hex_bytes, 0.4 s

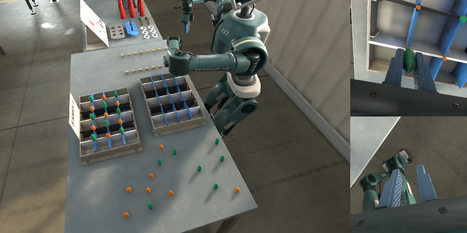R 76 727 1377, 0 100 0, 34 0 94, 24. L -8 806 1015, 0 100 0, -96 0 -28, 17. Base. Camera 898, 0 76 65, 100 0 0

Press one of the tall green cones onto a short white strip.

800800800800800800C907FE7F48687F881A7FEFFF800800800
